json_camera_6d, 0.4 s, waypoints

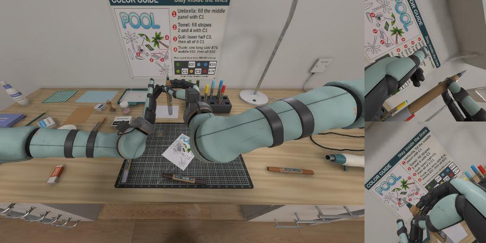R -33 -99 341, -82 -39 41, 57 -57 60, 11, tips 12 26 105, 20 49 105, 6 49 106. L -35 -89 373, 87 -46 -19, 28 77 -58, 0, tips 54 -80 67, 19 -57 82, 4 -59 87. Base. Head 0 23. Camera 431, 0 -72 -69
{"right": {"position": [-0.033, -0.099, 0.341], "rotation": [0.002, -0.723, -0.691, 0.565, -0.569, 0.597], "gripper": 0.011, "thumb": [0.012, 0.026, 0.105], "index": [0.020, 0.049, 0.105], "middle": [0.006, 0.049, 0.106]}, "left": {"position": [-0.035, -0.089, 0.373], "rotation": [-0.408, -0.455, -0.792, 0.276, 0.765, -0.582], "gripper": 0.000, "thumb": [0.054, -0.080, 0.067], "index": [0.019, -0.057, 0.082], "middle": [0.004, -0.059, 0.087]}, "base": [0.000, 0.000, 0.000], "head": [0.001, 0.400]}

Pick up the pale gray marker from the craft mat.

{"right": {"position": [-0.032, -0.099, 0.341], "rotation": [0.002, -0.723, -0.691, 0.565, -0.569, 0.597], "gripper": 0.000, "thumb": [0.014, 0.044, 0.099], "index": [0.019, 0.042, 0.103], "middle": [0.004, 0.040, 0.102]}, "left": {"position": [0.004, -0.076, 0.363], "rotation": [-0.401, -0.458, -0.793, 0.274, 0.766, -0.581], "gripper": 0.000, "thumb": [0.054, -0.080, 0.067], "index": [0.019, -0.057, 0.082], "middle": [0.004, -0.059, 0.087]}, "base": [0.000, 0.000, 0.000], "head": [0.002, 0.400]}
